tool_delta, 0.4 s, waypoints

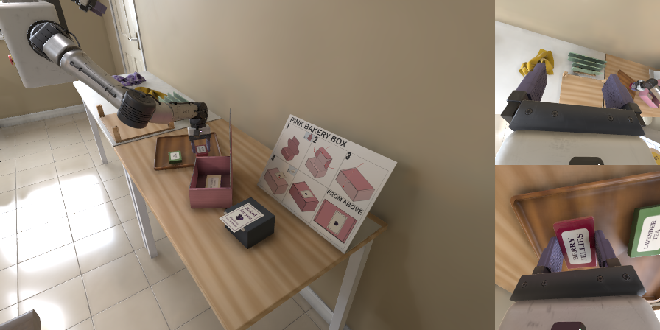R -207 626 1128, 6 97 -22, -96 0 -26, 54. L -770 115 1707, 73 58 37, 55 -18 -81, 94. Base. Camera 1449, 0 53 85, 100 0 0

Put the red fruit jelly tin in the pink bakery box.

R509499473500500500491 L500500500 B500500500
